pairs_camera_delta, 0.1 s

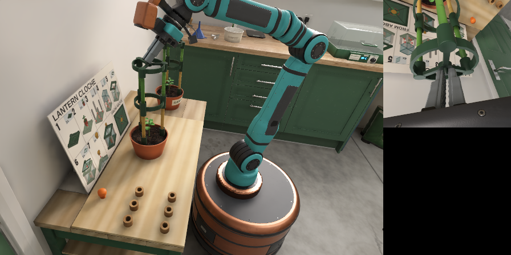R -136 -219 759, -61 77 18, 50 55 -68, 6. Camera 675, 10 -81 -58

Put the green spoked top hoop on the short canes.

position x=-1 y=+6 z=+5 grip=-6
